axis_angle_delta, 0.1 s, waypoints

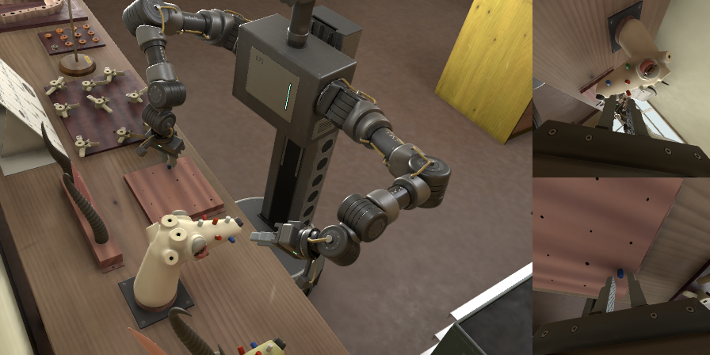R 457 -86 56, -23 -8 -97, 33 -94 -1, 22. L 564 419 241, 26 -82 -51, 61 -27 74, 19. Base. Camera 1165 901 1162, -56 -46 -68, -72 68 13

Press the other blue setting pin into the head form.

right position: 0.0 0.0 -1.4; rotation: 0.80 -0.15 -0.59 0.3
left position: 0.0 0.1 0.0; rotation: -0.76 0.65 -0.08 0.3
base: 0.0 0.0 0.0
